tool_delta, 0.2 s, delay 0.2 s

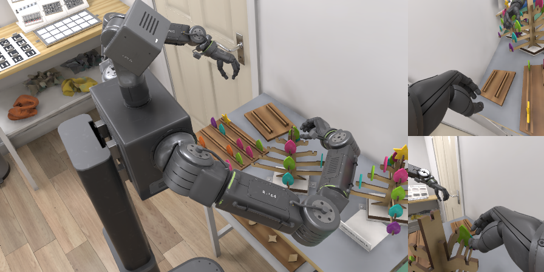R 195 957 984, -62 67 41, 35 -23 91, 14, tips 10 28 104, 18 54 105, 4 54 105, -10 61 102, -23 63 92. L -26 960 1330, 9 98 -19, -99 11 10, 14, tips 10 -28 104, 18 -55 105, 3 -54 105, -10 -61 102, -23 -63 92. Base. Camera 1139, -9 69 72, 99 13 0

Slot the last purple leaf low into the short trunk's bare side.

R452453424503481503499t500500500i500500500m500500500l500500500 L518533522512518476500t500500500r500499500l500500500 B500500500
